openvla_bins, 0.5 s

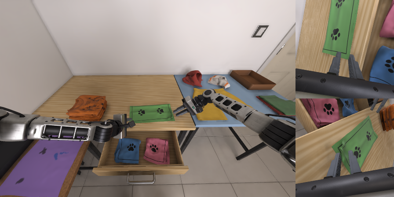R 182 92 622, -74 51 44, -66 -67 -34, 20. L -106 136 573, 30 4 95, 1 100 -5, 20. Base. Head 0 42. Camera 1328, 0 -74 -67

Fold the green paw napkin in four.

138 99 102 128 129 129 46 128 106 94 127 128 128 47 128 128 128 128 128
